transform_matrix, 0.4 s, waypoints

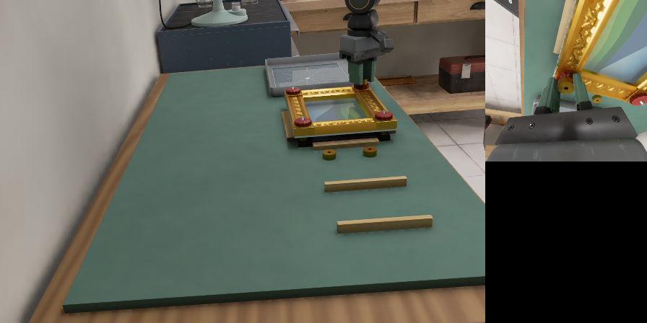R 467 -71 88, 1 0 -100, 69 73 0, 26. Base. Camera 359 1165 448, 30 -86 -42, -95 -29 -8
matrix: -0.726 0.688 0.006 0.467 0.688 0.726 -0.001 -0.071 -0.005 0.003 -1.000 0.088; gripper: 0.026
base: 0.000 0.000 0.000

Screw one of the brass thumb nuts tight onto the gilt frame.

matrix: 0.137 0.990 0.007 0.468 0.991 -0.137 0.001 -0.071 0.002 0.007 -1.000 0.088; gripper: 0.000
